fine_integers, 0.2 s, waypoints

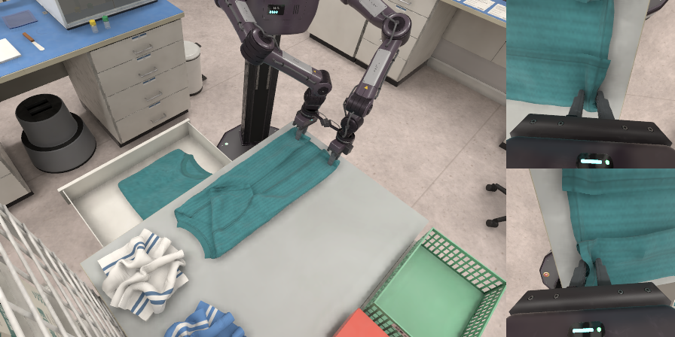R 387 78 795, 7 -12 -99, 54 -83 14, 18. L 539 180 795, 7 -11 -99, -54 83 -13, 22. Base. Camera 1303 -364 1816, -59 16 -79, 17 98 7
38669,7842,79521,28836,8574,549,1789,53938,18000,79480,-8823,29697,-2012,2245,0,0,0

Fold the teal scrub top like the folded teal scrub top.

38861,7567,79545,28744,8542,659,1289,54166,17609,79378,-8794,29618,-2155,1245,-7,6,5
